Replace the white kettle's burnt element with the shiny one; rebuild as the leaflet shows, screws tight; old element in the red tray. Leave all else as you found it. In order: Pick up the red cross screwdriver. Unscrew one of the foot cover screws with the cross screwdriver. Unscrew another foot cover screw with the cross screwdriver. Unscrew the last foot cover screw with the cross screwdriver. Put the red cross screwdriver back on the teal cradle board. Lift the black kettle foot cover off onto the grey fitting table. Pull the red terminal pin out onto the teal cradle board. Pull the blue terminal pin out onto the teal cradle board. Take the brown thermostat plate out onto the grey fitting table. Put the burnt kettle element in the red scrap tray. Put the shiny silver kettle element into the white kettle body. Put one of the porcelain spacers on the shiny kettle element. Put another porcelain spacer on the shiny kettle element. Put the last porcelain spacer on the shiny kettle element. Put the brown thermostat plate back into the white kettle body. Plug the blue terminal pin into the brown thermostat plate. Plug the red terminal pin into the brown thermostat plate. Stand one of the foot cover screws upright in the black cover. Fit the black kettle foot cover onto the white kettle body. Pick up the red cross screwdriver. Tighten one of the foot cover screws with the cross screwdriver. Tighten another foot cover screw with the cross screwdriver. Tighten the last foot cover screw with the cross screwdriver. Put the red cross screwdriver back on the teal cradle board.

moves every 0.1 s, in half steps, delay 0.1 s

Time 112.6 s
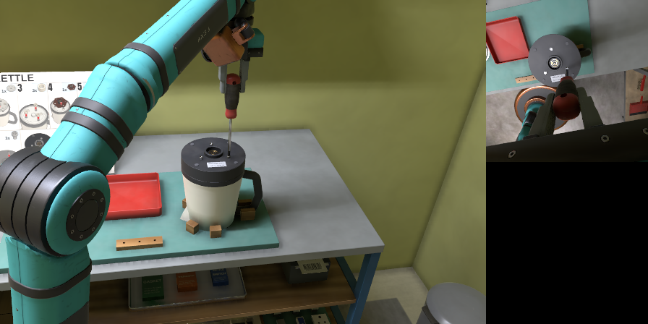C533 R504607487500600500597500526031

R498500496500370500500
R498500498500364500500
R498500496500362500500
R498500496500362500500
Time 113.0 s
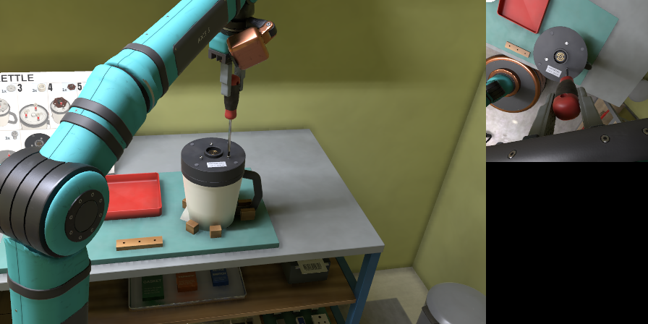C533 R503607486500600500547500588031

R498500496500362500500
R499500494502362500500
R499500494502364500500
R499500494502364500500
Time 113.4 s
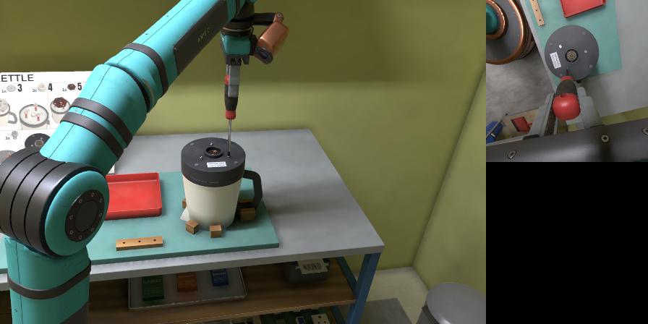C533 R503607486500600500467500595031

R500500496500364500500
R500500496500362500500
R500500496500362500500
R500500496502362500500
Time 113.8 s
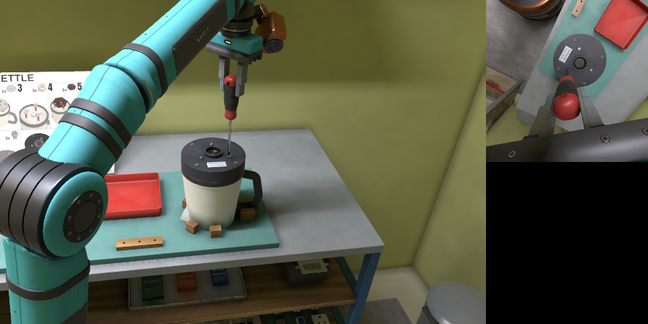C533 R503607486500600500409501541031

R502500496500362500500
R502500498500362502500
R502500498500364502500
R502500498500364502500
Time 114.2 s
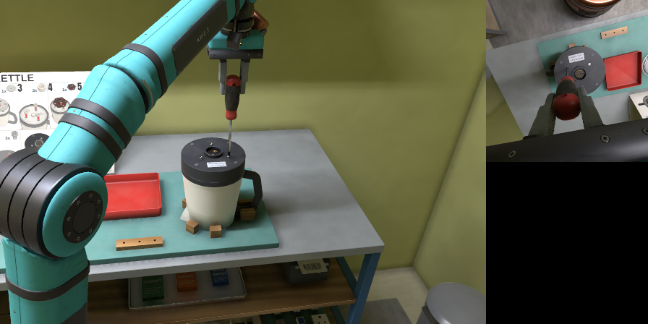C533 R504607486501600500404501471031

R500500498500364500500
R500500498500362500500
R500500498500366500500
R500486498500414500500
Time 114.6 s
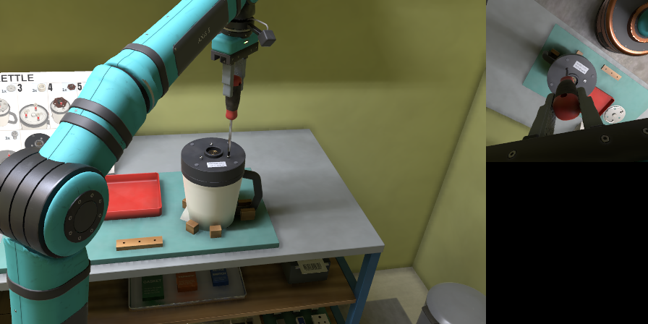C533 R504607486500600500464500407031

R500466498500480500500
R498458498500548500500
R494464499500594500500
R492478503500620500500
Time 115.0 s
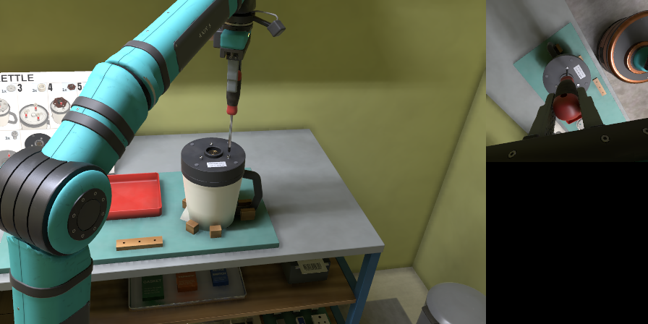C533 R504603486500600500472500404031

R487488509502630500500
R482492514502632500500
R480496518502632500500
R478496522500630500500
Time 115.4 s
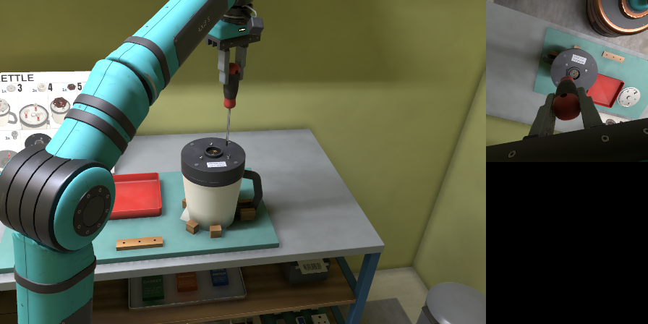C533 R502601488500600500413500451031

R475498525500630500500
R473498527500628500500
R473498527500630500500
R475496527500630500500
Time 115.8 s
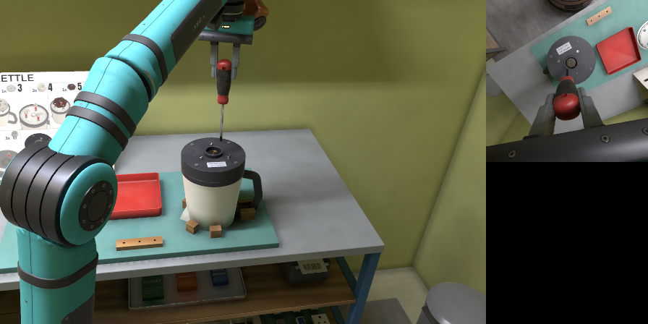C533 R498601493500600500401500517031

R477496526500632500500
R477496524500632500500
R482496518500632500500
R486496515500634500500
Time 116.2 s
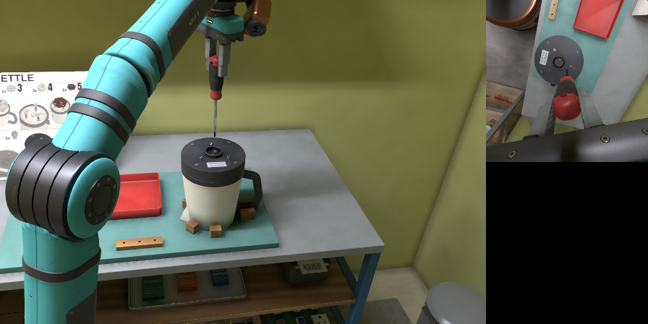C533 R494601498500600500451500587031

R491496509500636500500
R496498504500638500500
R498496500500638500500
R500496498500630500500
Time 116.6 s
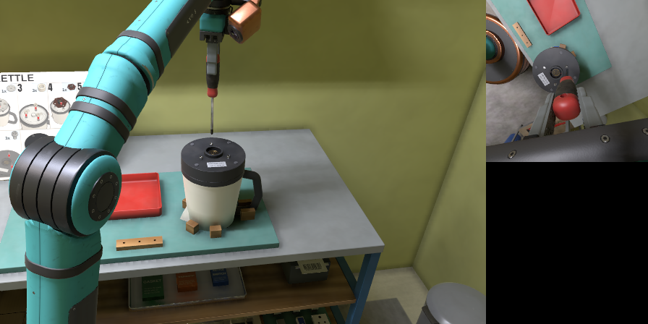C533 R492601500500600500530500595031

R500496498500592502500
R500498498500548502500
hold
R500496496500504500500
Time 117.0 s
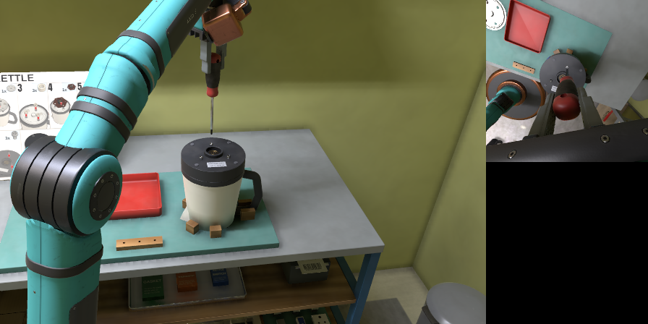C533 R492601500500600500572500569031

hold
hold
hold
R498516496
R498534496
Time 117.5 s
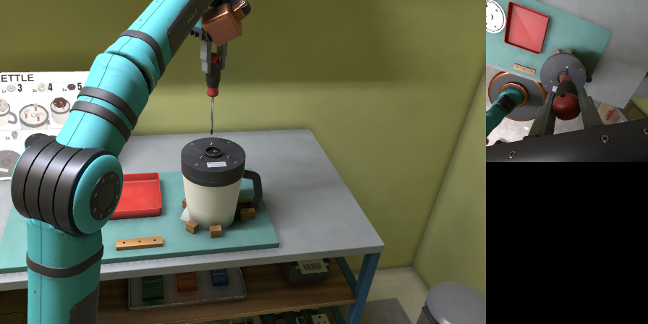C533 R493601500500600500573500568031

R498542496
R498532496502494498500
R498518496502456500500
R498506496500412500500
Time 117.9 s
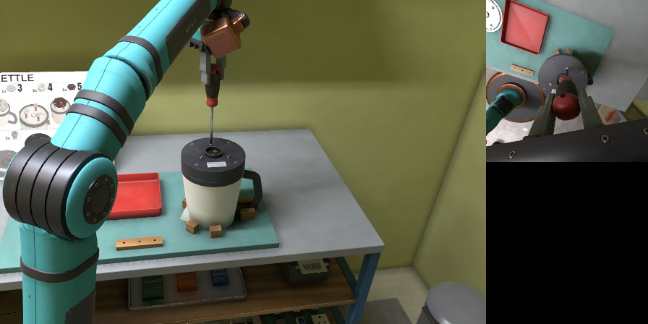C533 R492608500500600500568500573031

R498502496500380500500
R498502498500368500500
R498502496500364500500
R498502496500364500500
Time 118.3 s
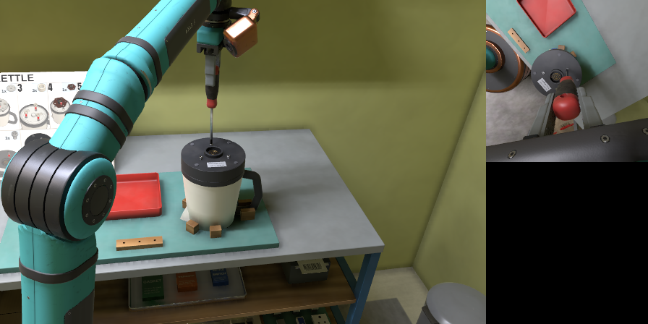C533 R492608500500600500500500600031

R500502496500364500500
R500500496502364500500
R501500494502364500500
R500500496502362500500
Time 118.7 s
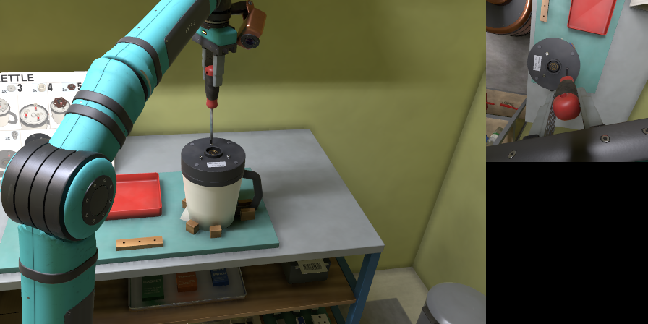C533 R492608500500600500427500569031

R500500496500364500500
R500500496500364500500
R500500496500364500500
R502500496500364502500
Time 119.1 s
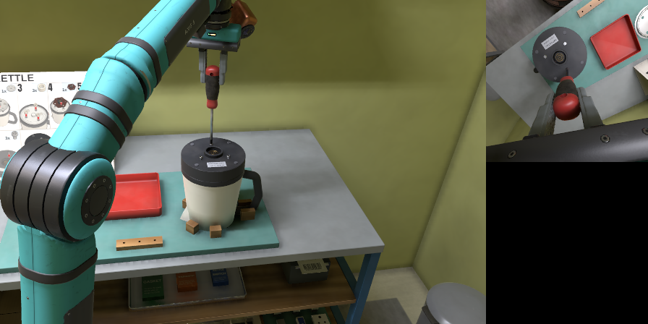C533 R492608499501600500400501494031

R502500498500364502500
R502500498500364502500
R500500498500364500500
R500500498500364500500
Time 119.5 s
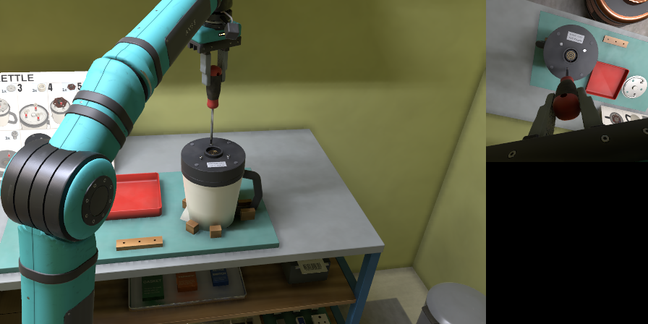C533 R493608500501600500436501423031

R500500498500364500500
R500500498500362502500
R500500498500362502500
R500498500498370500500
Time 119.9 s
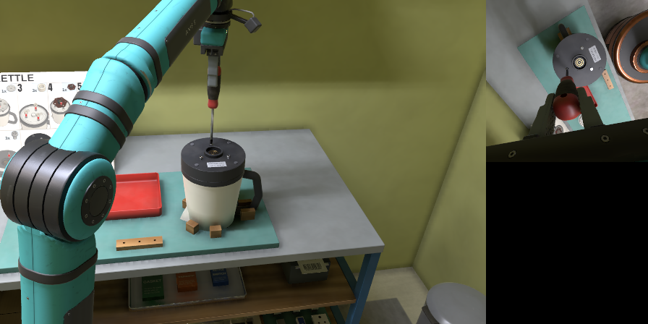C533 R493608500501600501502501400031

R498490500498410500500
R498482498498460500500
R498480496500530500500
R501486494502586500500
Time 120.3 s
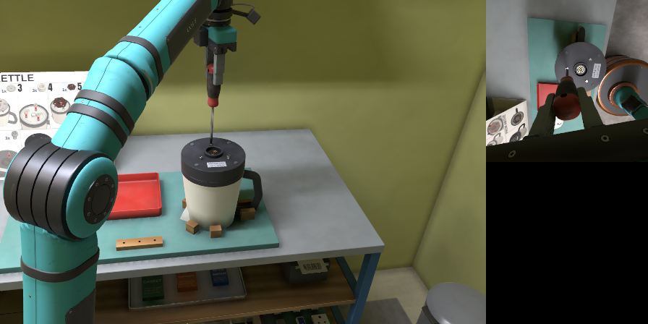C533 R493606500500600500544500410031

R500496496502620500500
R500498496502632500500
R498498496502634500500
R499496494502634500500
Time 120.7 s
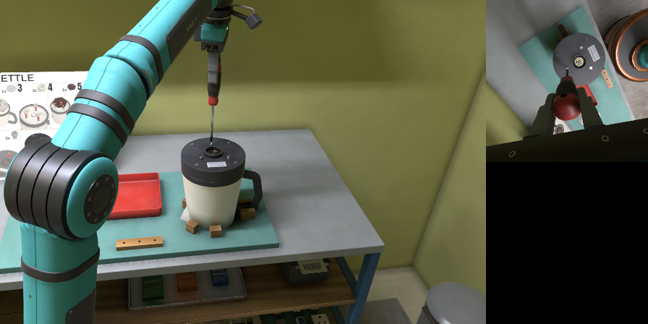C533 R493606500500600500481500402031

R497496494502634500500
R496496496500634500500
R496496496500636500500
R498498498500636500500
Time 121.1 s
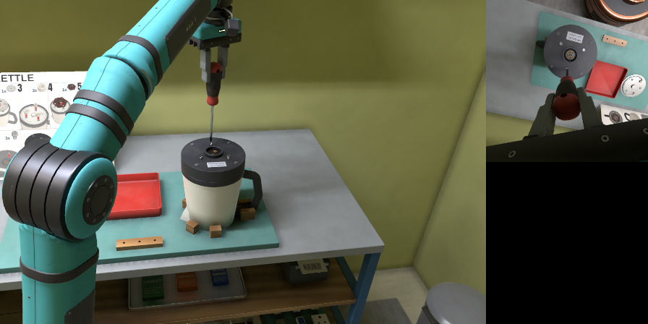C533 R493606499500600500416500446031

R498496496502636500500
R498496496502634500500
R496496498500636500500
R496496498500636500500
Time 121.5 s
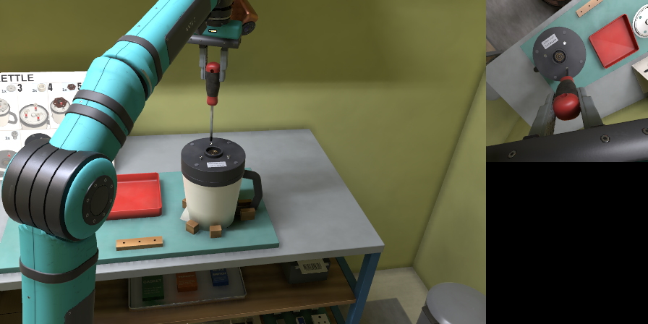C533 R492606499500600501406500534031

R498498500500636500500
R498496498500636500500
R498496498500636500500
R498496498500636500500
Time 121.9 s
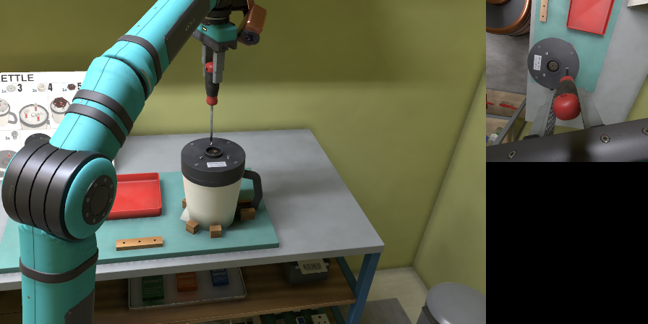C533 R492606500500600501461500592031

R500498498500634500500
R500498498500634500500
R502498498500636502500
R500496500500636502500
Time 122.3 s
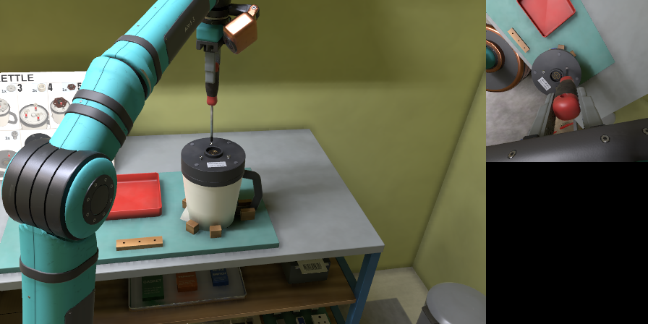C533 R492606500501600500530499595031

R502496498500636502500
R500496498500632500500
R500504498500600500500
R500512498500552500500
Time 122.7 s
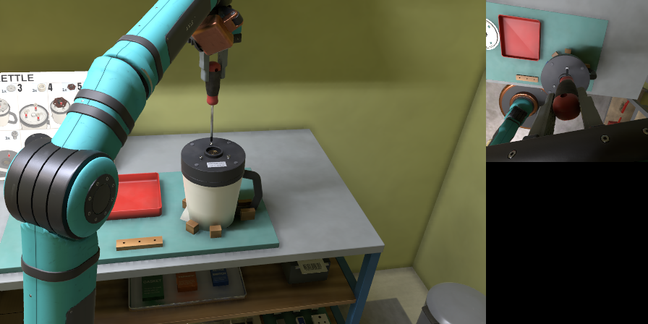C533 R492606500500600500590500544031

R500514496500484500500
R498508496500424500500
R498502496500384500500
R498500496500368500500
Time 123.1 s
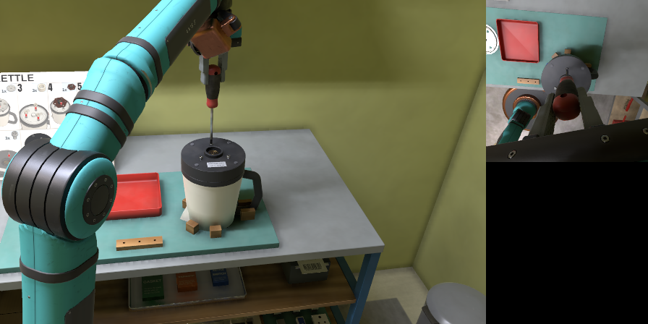C533 R492608500500600500583500555031

R498500496500364500500
R498500496500364500500
R496500496500364500500
R498500496500362500500
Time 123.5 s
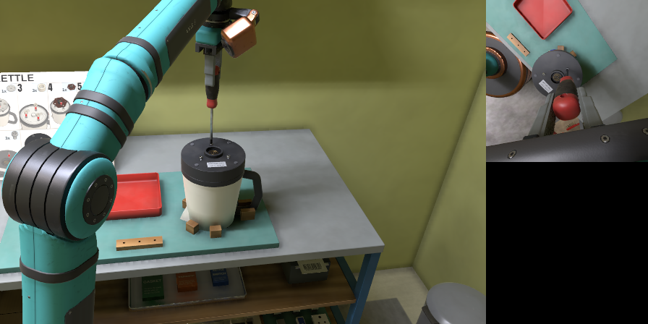C533 R492608500500600500508500600031

R499500494502362500500
R499500494502362500500
R499500494502362500500
R500500496500362500500
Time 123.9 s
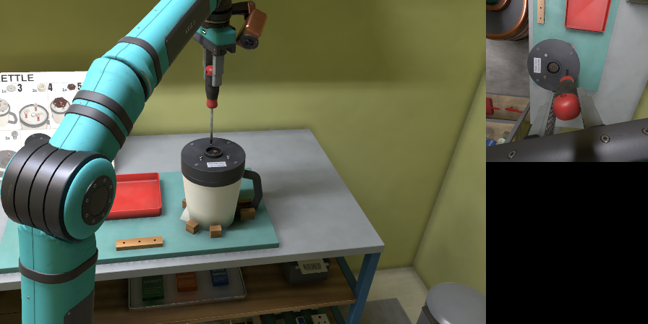C533 R492608500500600500433500574031

R500500496500362500500
R500500496500364502500
R500500496500364502500
R500500496500364502500
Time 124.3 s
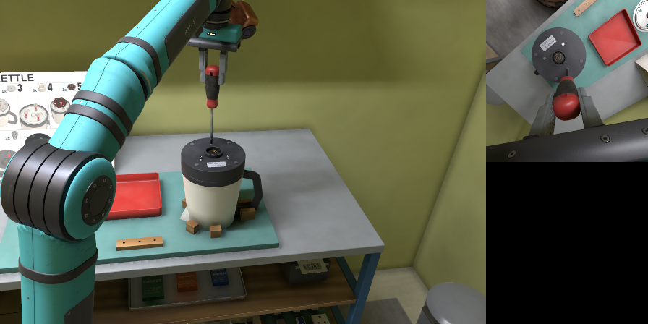C533 R493608500501600500400501502031

R500500496500362502500
R500500496500362502500
R500500496500362502500
R500500498500362502500
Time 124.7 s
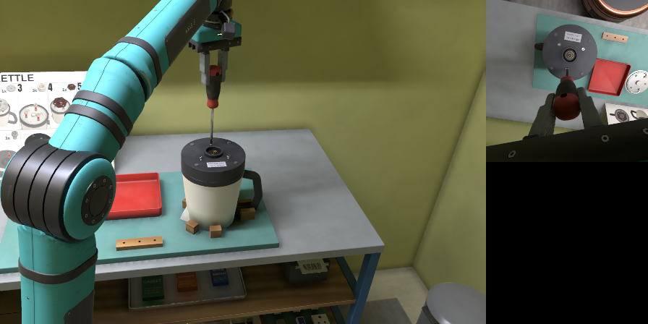C533 R493608500501600500423501436031

R500500498500362502500
R500500498500362502500
R500500498500364502500
R498500498500364500500
